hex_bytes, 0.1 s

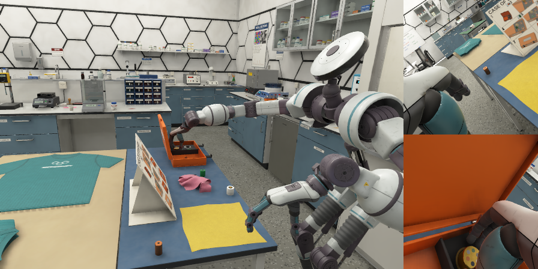R -161 597 1711, -1 100 0, -81 -1 59, 49, tips 21 23 153, 30 93 155, 6 93 155. L 226 475 667, -18 98 0, 98 18 4, 119, tips 22 14 152, 30 -130 154, 6 -130 154. Base. Camera 1445, 1 28 96, 100 -3 0

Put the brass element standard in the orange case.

8027F9754800800800964800800800800800800800800800800800800800800800000800800800800800800800800800800800800
